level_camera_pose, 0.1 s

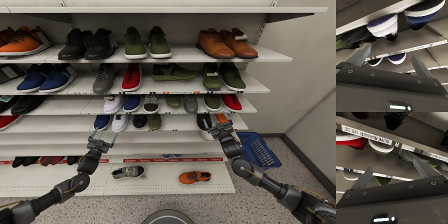R 283 483 486, -10 -3 99, -87 49 -7, 110. L -399 586 452, 7 -4 100, -86 -51 4, 110. Base. Head 0 42. Camera 1374, 0 67 74, 100 0 0
R571621372490497599413549493110 L400647363507496600414449504110 B500500500 E500500

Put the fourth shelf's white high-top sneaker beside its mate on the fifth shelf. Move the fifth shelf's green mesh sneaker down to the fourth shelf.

R577621372494498600403522494110 L402654363503498600403477503110
